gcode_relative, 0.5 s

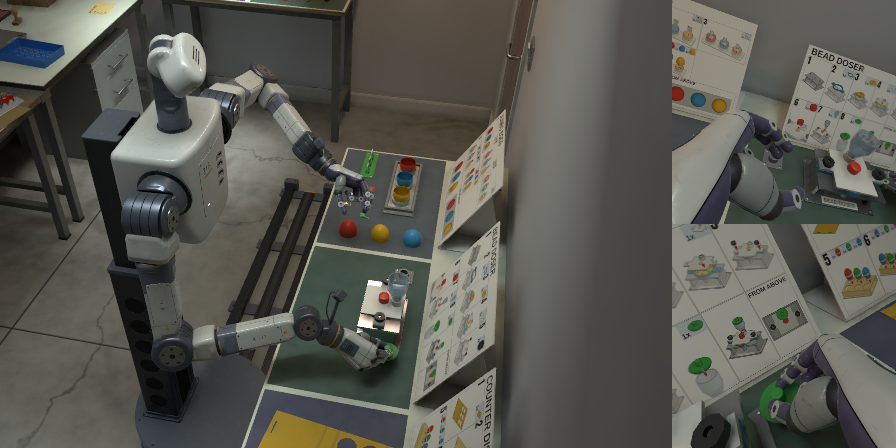R 593 -139 49, 57 57 -59, 71 -70 1, 4, tips 15 32 124, 16 58 126, 6 44 65, -10 41 57, -22 41 52. L 449 199 211, 29 -76 -59, -93 -36 0, 41, tips 15 -19 124, 24 -74 126, 7 -75 125, -10 -40 66, -21 -39 60. Base. Camera 667 -1271 1405, -14 75 -64, 98 19 2

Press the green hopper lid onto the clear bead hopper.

T1 G91 G1 X1.5 Y26.9 Z109.1 A0.0 B0.0 C0.0 S0.0
T1 M100 (thumb) 0.9 1.0 -0.8
T1 M100 (middle) 0.0 1.0 -0.4
T1 M100 (ring) -0.5 1.9 -2.0
T1 M100 (little) -0.3 0.9 -0.9
T2 G91 G1 X0.0 Y0.0 Z0.0 A0.0 B0.0 C0.0 S40.5
